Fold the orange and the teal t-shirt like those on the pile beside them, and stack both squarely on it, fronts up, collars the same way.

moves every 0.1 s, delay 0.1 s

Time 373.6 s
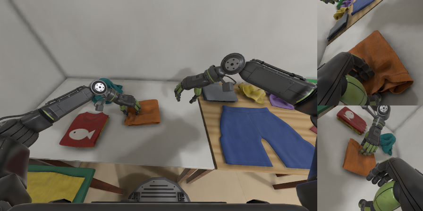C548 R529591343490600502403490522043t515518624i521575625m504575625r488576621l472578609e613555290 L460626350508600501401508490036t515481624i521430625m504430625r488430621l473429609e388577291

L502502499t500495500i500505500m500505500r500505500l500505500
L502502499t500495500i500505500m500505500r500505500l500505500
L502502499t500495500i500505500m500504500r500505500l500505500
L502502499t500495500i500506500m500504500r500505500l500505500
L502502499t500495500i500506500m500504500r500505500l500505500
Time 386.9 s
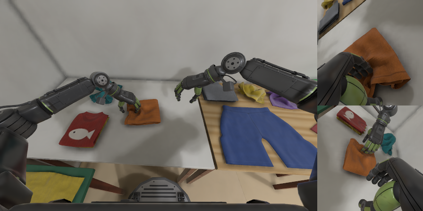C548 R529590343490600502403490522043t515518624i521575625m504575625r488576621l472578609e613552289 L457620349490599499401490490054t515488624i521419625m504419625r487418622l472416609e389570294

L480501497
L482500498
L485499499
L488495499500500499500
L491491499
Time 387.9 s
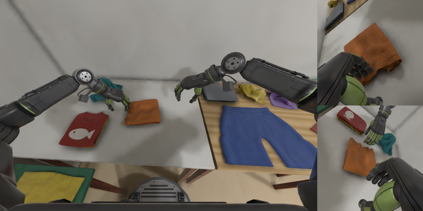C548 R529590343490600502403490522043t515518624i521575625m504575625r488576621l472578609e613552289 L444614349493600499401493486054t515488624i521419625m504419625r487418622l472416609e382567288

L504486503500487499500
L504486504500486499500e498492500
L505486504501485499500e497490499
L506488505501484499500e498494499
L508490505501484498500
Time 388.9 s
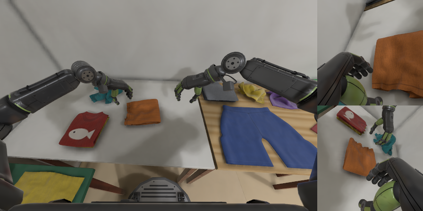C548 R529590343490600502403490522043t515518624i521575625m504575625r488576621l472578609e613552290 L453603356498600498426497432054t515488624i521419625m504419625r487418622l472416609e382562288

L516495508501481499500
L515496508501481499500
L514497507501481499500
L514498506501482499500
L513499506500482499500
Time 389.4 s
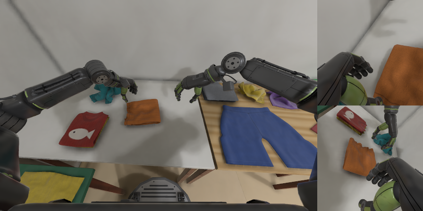C548 R529590343490600502403490522043t515518624i521575625m504575625r488576621l472578609e613552289 L461602361500600500455500410054t515488624i521419625m504419625r487418622l472416609e387562295

L511500505500482500500e515497514
L510500505500483500500
L510500505500484500500
L509501504500485500500
L508501503500486500500
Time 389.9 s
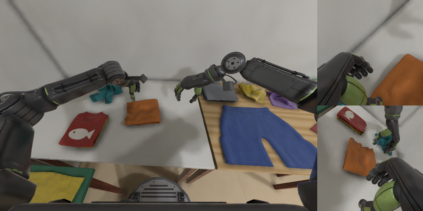C548 R529590343490600502403490522043t515518624i521575625m504575625r488576621l472578609e613552289 L467602365500600500486500401054t515488624i521419625m504419625r487418622l472416609e396562302

L507502503500487500500
L506502503500488500500
L506501502500490500500
L503500500500494500500
hold
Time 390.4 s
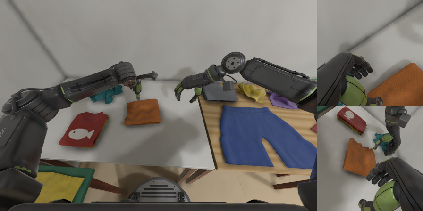C548 R529590343490600502403490522043t515518624i521575625m504575625r488576621l472578609e613552289 L471603366500600500509500400054t515488624i521419625m504419625r487418622l472416609e404563307

hold
hold
L501505500499500500500
L503510501497500500500
L503514501496499500500
L503515502496499499500
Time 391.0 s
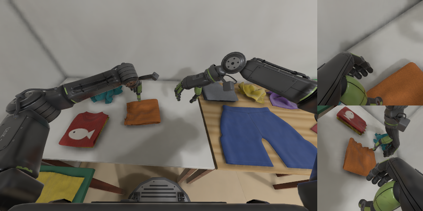C548 R529590343490600502403490522043t515518624i521575625m504575625r488576621l472578609e613552289 L471606367500600498510498400054t515488624i521419625m504419625r487418622l472416609e405564308

L502517501496499499500
L501517500496499499500
L500517500497499500500
L500516499498500500500
L500515499e502504500
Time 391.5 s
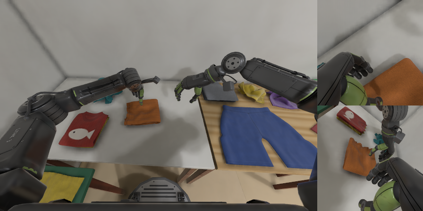C548 R529590343490600502403490522043t515518624i521575625m504575625r488576621l472578609e613552289 L472615367501599490512490401054t515488624i521419625m504419625r487418622l472416609e408568308

L499512499
L499508500
L499507499
L500506499
L499506499
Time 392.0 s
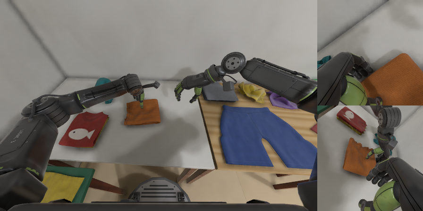C548 R529590343490600502403490522043t515518624i521575625m504575625r488576621l472578609e613552289 L473622367501599489511489401054t515488624i521419625m504419625r487418622l472416609e408571308

L499506499
L499505499
L500503499
hold
hold
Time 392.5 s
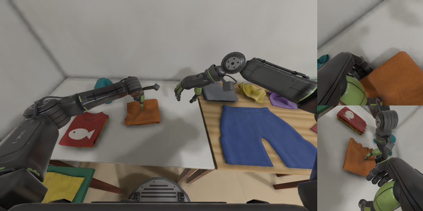C548 R529590343490600502403490522043t515518624i521575625m504575625r488576621l472578609e613552290 L472625368501599490511490401054t515488624i521419625m504419625r487418622l472416609e409572308

L500502498500500500500t500494500i500505500m500505500r500505500l500506500
L500503496
L500503495501500500500r500505500
L500502495t500495500i500505500m500505500r500505500l500506500
L499502495i500505500r500505500l500506500
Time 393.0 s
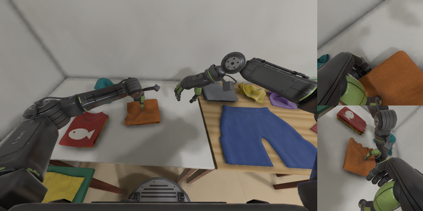C548 R529590343490600502403490522043t515518624i521575625m504575625r488576621l472578609e613552290 L473625367502600491512491401046t515485624i521423625m504423625r487423622l472421609e408573307

L499502496499500500500t500496500i500505500m500505500r500506500l501506500
L499502496t500496500i500505500m500505500r500506500l501506500
L500502496499500500500t500496500i500505500r500506500l500505500
L500502495498500500500t500496500i500505500m500504500r500506500l500505500
L499502495498500500500t500496500i500505500m500505500r500506500l500505500
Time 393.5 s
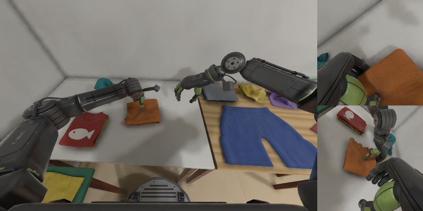C548 R529590343490600502403490522043t515518624i521575625m504575625r488576621l472578609e613552290 L473625365502599489512489401034t515479624i521431625m504430625r487432622l472431609e408573307

L499502496498500500500t500496500i500505500r500506500l500505500
L499502496498500500500t500497500i500505500m500505500r500506500l500505500
L500502496498500500500t500496500i500505500m500505500r500506500l500505500
L500502496497500500500i500505500r500506500l500505500
L500502495496500500500t500496500i500505500m500505500r500506499l500505500
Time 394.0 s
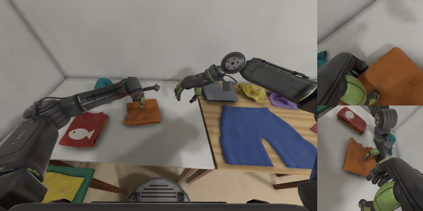C548 R529590343490600502403490522043t515518624i521575625m504575625r488576621l472578609e613552290 L473625364502599485512485402021t515474624i521438626m504438625r487440622l472438609e408573307

L500502495496500500500t500496500i500506500m500505500r500506499l500505500
L499502496495500499500i500506499m500505500r500506500l500505500
L499502496494500499500t500496500i500506499m500505500r500505500l500505500
L500502496493501500500t500495500i500506499m500505500r501506500l500505500
L500502496493501500500i500505500m500505500r501505499l500505500
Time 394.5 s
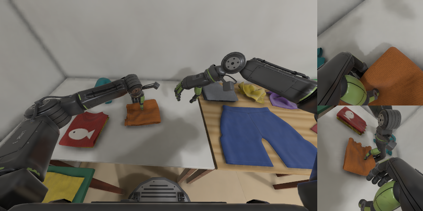C548 R529590343490600502403490522043t515518624i521575625m504575625r488576621l472578609e613552289 L473625362503597476512476404012t515471624i521444625m504444625r487448622l472446609e409572308

L500502497495500499500t500499500i500506500m500505500l501504500
Li500506499m500506499
Li500507498m500506499r500502500
Lt501487497m500503498l500501500
Lt502472492i499512495m501505497
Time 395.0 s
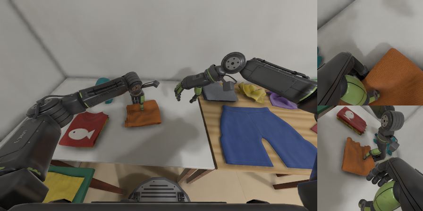C548 R529590343490600502403490522043t515518624i521575625m504575625r488576621l472578609e613552289 L473625362504596471511470405009t515474625i521449626m504450626r488452622l473451609e410572308

Lt504460484i498518491m501508495
Lt505459482i498520490m501509495
Li498521490m501510495
Lt505461482i497522490
Lt505461481i498523489m501511494
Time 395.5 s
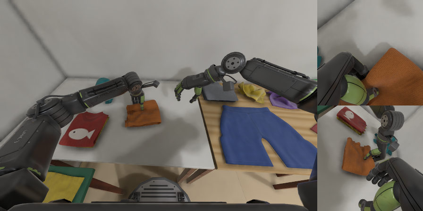C548 R529590343490600502403490522043t515518624i521575625m504575625r488576621l472578609e613552290 L473625362504595471511470405005t515468625i521448626m504450626r487452622l472451609e410572309

Lt505460481
Li497524489m501512494
L499499498
L499495498
L500491498501500501500t505459481m502512494
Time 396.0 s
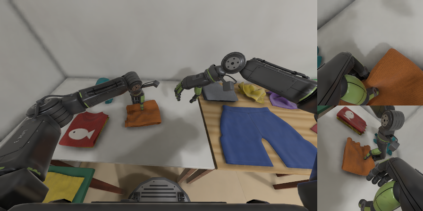C548 R529590343490600502403490522043t515518624i521575625m504575625r488576621l472578609e613552290 L473625361504595470511470405004t515469625i521449626m503451626r487452622l472451609e410572309

L500487498
L500485498502500500500e497491501
L499484497
L500484496502500500500
L500484496502500500500
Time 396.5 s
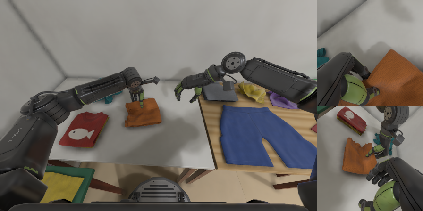C548 R529590343490600502403490522043t515518624i521575625m504575625r488576621l472578609e613552289 L473618360503596473511473404004t516469625i522449626m508450626r487452622l472451609e409568309

L500484494502500500500
L500484493503500500500
L501486493503500500500
L500487492502500501500
L500489492502500501500
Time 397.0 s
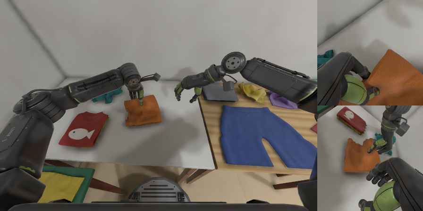C548 R529590343490600502403490522043t515518624i521575625m504575625r488576621l472578609e613552289 L474610358503598478511478403004t516469625i522449626m508450626r487452622l472451609e407565308

L501490493
L500492495501500500500
hold
hold
hold
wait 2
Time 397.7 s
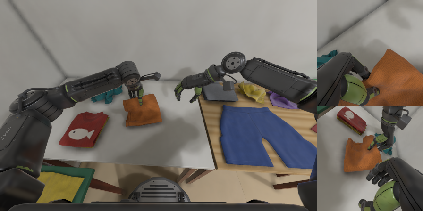C548 R529590343490600502403490522043t515518624i521575625m504575625r488576621l472578609e613552289 L474607356502598480512480403004t516469625i522449626m508450626r487452622l472451609e406564308

hold
L500499499
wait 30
L500492494502500500500
L501485488503500500500
L501482485504500500500
L501482484504500500500
L501482483504500501500
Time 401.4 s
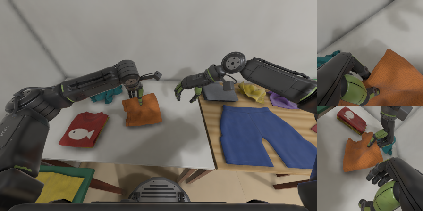C548 R529590343490600502403490522043t515518624i521575625m504575625r488576621l472578609e613552289 L474602352502599484512484402004t516469625i522449626m508450626r487452622l472451609e405562308

L501481482504500501500e498490500
L502481480505500501500e497488500
L501481477505500501500
L500480477505502501500e497487499
L499477479505504500500e494478497
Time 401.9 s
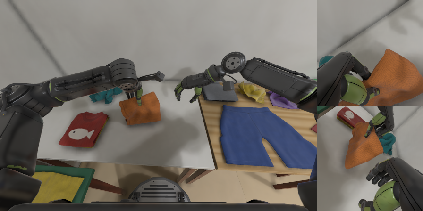C548 R529590343490600502403490522043t515518624i521575625m504575625r488576621l472578609e613552289 L475592342501600493512493401004t516468625i522449626m508450626r487452622l472451609e403557308

L497474482503507500500e490477494
Re500504500 L493473485502511500500
L492480490502513500500
L492489493501515500500
L491492495500516500500
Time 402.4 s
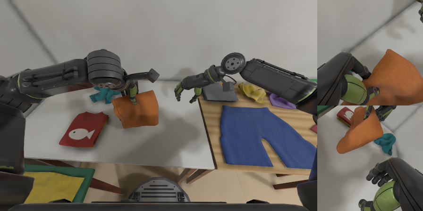C548 R529591343490600502403490522043t515518624i521575625m504575625r488576621l472578609e613553290 L473580334500600500496500400004t517468625i522449626m508450626r487452622l472451609e397549304

L491494495500516500500
L491495496500516500500
L490496496500516500500
L490497496500517500500
L490498496500517500500
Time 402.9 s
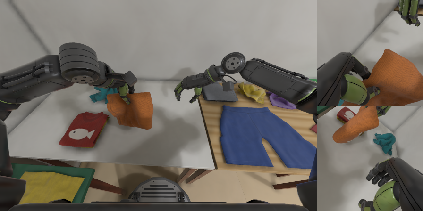C548 R529591343490600502403490522043t515518624i521575625m504575625r488576621l472578609e613553290 L468577332500600500466500406004t518468625i522449626m508450626r487452622l472451609e387550296

L489498496500516499500
L489498496500517499500
L489499496500517500500
L489499495500516500500
L488499495500516500500
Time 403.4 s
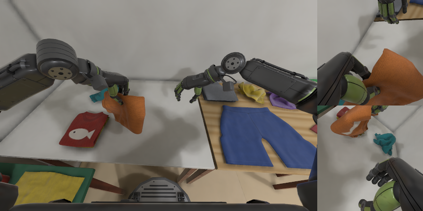C548 R529590343490600502403490522043t515518624i521575625m504575625r488576621l472578609e613553290 L463577330500600500437500422003t518468625i522449626m508450626r487453622l472451609e379553286

L488499495500516500500
L488499495500516500500
L488499495500516500500
L489499496500516500500
L489499496500515501500
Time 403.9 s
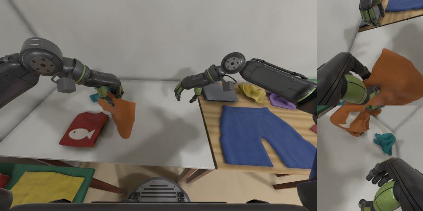C548 R529590343490600502403490522043t515518624i521575625m504575625r488576621l472578609e613553290 L456577328501600500417500444003t519468625i522449626m508451626r488453622l472451609e375555279

L489499496500514501500
L489499496500514500500
L489499496500514500500
L490499497500513500500
L490499497500512500500
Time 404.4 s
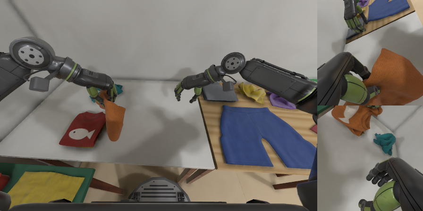C548 R529591343490600502403490522043t515518624i521575625m504575625r488576621l472578609e613553290 L450577326500600500405500469003t519468625i522449626m508451626r488453622l472451609e373556276

L490499497500512500500
L491499497500511501500
L491499497500510501500
L492499498500510500500
L493499498500509500500
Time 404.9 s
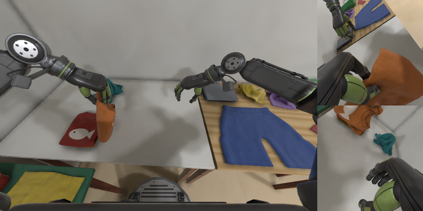C548 R529591343490600502403490522043t515518624i521575625m504575625r488576621l472578609e613553290 L444577325500600500400500491003t520468625i522449626m508451626r488453622l472451609e373557276

L496499498
hold
hold
hold
hold
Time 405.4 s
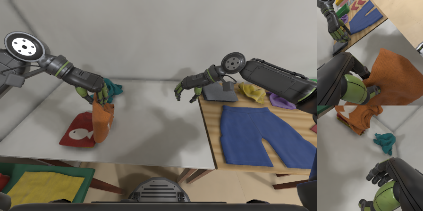C548 R529590343490600502403490522043t515518624i521575625m504575625r488576621l472578609e613553290 L442577325500600500400500498003t520468625i522449626m508451626r488453622l472451609e373557276

hold
hold
hold
R500497499501498503500
R500494499501495506500
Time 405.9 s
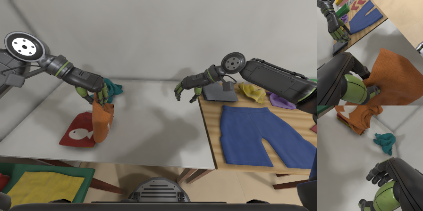C548 R529590343490600502403490522043t515518624i521575625m504575625r488576621l472578609e613553290 L442577325500600500400500498003t520468625i521449626m508451626r488453622l472451609e373557276

R500493500501493509500
R500493500501492510500
R500492499501491510500
R499491499501491511500
R499492499501491511500
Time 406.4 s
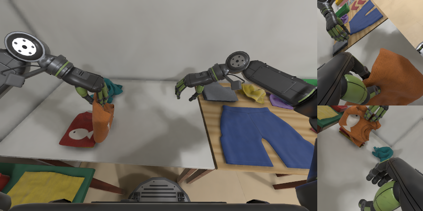C548 R528587343475597501404475509043t515518624i521575625m504576625r488576621l472578609e614558289 L442577325500600500400500498003t520468625i521449626m508451626r488453622l472451609e373557276

R500493499500491510500
R499493500500493509500
R499494500501494507500
hold
R500498499500499501500
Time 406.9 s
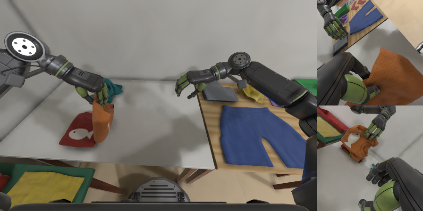C548 R527583343458591497410457494043t515518624i521575625m504575625r488576621l472578609e612563290 L442577325500600500400500498003t520468625i521449626m508451626r488453622l472451609e373557276

hold
hold
L497502499501501499500
L493505500
L490507500500500499500
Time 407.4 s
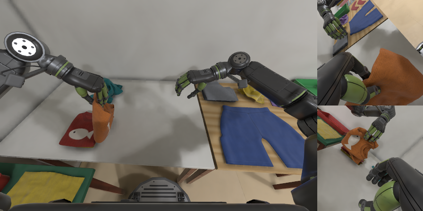C548 R526583343457590497410457493043t515518624i521575625m504575625r488576621l472578609e612563290 L442577325501600500400501499003t520468625i521449626m508451626r488453622l472451609e373557275

L489507499500500498500
L488507499500500497500
L487508500500500497500
L486508500500500497500
L485508499500500496500
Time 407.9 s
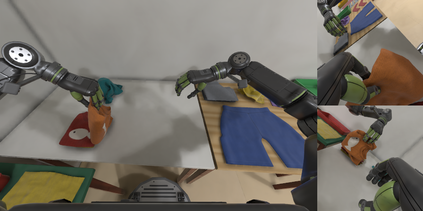C548 R526583343457590497410457493043t515518624i521575625m504575625r488576621l472578609e612563290 L436582325505600500400505499003t520468625i522449626m508451626r488453622l472451609e370559270

L484507499500500495500
L483507499500500495500
L482507499500500494500
L482506499500500493500
L482505500501500493500
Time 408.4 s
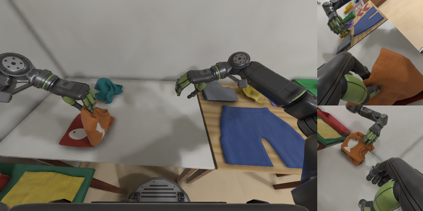C548 R526583343457590497410457493043t515518624i521575625m504575625r488576621l472578609e612563290 L427587325515599500401515499003t520467625i522448626m508451626r488453622l472451609e367559262

L481505500501500492500
L482506499500500492500
L483506499500500493500
L485506500500500493500
L487507500500500493500
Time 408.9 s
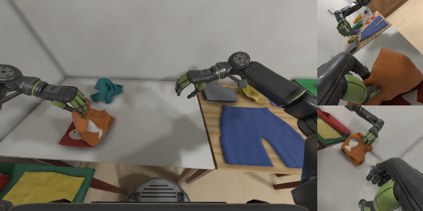C548 R526583343457590497410457493043t515518624i521575625m504575625r488576621l472578609e612563290 L417590325529596501404529499003t520467625i522448626m508451626r488453622l472451609e366558256

L488507499500500493500
L489507499500500494500
L490506499500500495500
L493505499500500496500
L496503499500500497500
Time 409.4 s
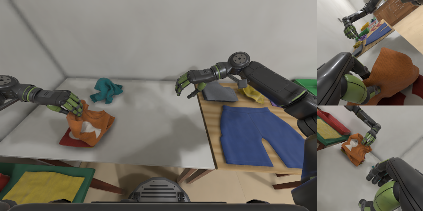C548 R526583343457590497410457493043t515518624i521575625m504575625r488576621l472578609e612563290 L410594325541591501409541498003t520467625i522448626m508451626r488453622l472451609e366560255

hold
hold
hold
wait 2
L502498500
hold
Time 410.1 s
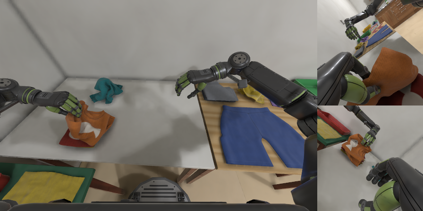C548 R526583343457590497410457493043t515518624i521575625m504575625r488576621l472578609e612563290 L409595326544590500410544498003t520467625i522448626m508451626r488453622l472451609e366560255

L502498499
hold
hold
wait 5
L497501499500500498500
L492504499501500497500
